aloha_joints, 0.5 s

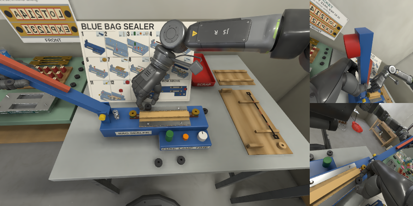R joints 123 23 -114 89 -32 62 104, 457 -7 87, 1 0 -100, -51 86 -1, 15, tips 16 27 124, 15 68 125, 6 45 62, -10 43 56, -22 42 51. L joints 97 97 -82 117 164 -36 11, 433 269 242, -3 -98 -17, -100 3 0, 16, tips 15 -25 124, 15 -66 126, 6 -45 62, -10 -43 55, -22 -41 51. Torso joints 171. Base. Head -4 40. Camera 168 -5 445, 63 -5 -77, -7 -100 1
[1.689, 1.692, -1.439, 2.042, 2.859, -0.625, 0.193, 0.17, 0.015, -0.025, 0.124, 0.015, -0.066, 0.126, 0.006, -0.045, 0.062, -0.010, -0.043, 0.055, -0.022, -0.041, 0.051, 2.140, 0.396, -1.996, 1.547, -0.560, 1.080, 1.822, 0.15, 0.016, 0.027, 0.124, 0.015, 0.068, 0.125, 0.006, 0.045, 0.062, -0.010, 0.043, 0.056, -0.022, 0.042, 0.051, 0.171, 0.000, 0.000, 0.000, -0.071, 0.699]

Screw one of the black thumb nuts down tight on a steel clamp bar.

[1.690, 1.693, -1.437, 2.046, 2.857, -0.625, 0.197, 0.01, 0.017, -0.040, 0.121, 0.017, -0.051, 0.122, 0.006, -0.045, 0.062, -0.010, -0.043, 0.055, -0.021, -0.041, 0.051, 2.005, 0.057, -1.855, 1.142, -0.739, 1.864, 0.883, 0.18, 0.016, 0.025, 0.124, 0.015, 0.069, 0.125, 0.006, 0.044, 0.069, -0.010, 0.041, 0.062, -0.021, 0.040, 0.056, 0.171, 0.000, 0.000, 0.000, -0.070, 0.699]
